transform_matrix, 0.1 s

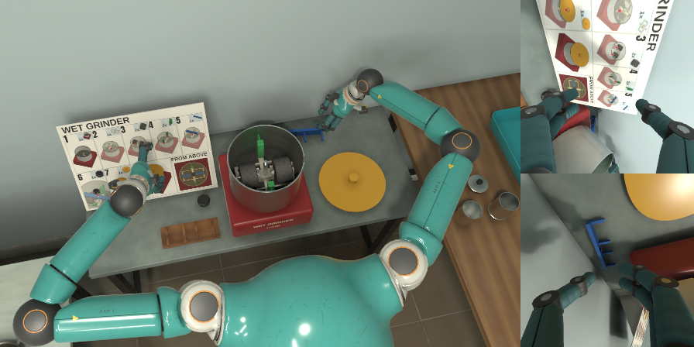R 635 -207 161, 18 42 -89, -96 29 -6, 32, tips 0 -25 145, 12 24 146, -12 24 147. L 508 310 269, 73 -20 -65, 66 1 75, 81, tips 0 50 145, 12 -49 147, -12 -49 147. Base. Camera -155 161 1402, 45 -10 -89, -19 -98 1
right matrix: -0.228 -0.957 0.181 0.635 -0.862 0.285 0.419 -0.207 -0.452 -0.061 -0.890 0.161; gripper: 0.032; thumb: 0.000 -0.025 0.145; index: 0.012 0.024 0.146; middle: -0.012 0.024 0.147
left matrix: 0.144 0.663 0.735 0.508 0.979 0.011 -0.202 0.310 -0.142 0.749 -0.648 0.269; gripper: 0.081; thumb: 0.000 0.050 0.145; index: 0.012 -0.049 0.147; middle: -0.012 -0.049 0.147
base: 0.000 0.000 0.000

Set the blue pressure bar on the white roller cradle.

right matrix: -0.130 -0.987 0.095 0.659 -0.879 0.159 0.449 -0.227 -0.458 -0.025 -0.889 0.117
left gripper: 0.082
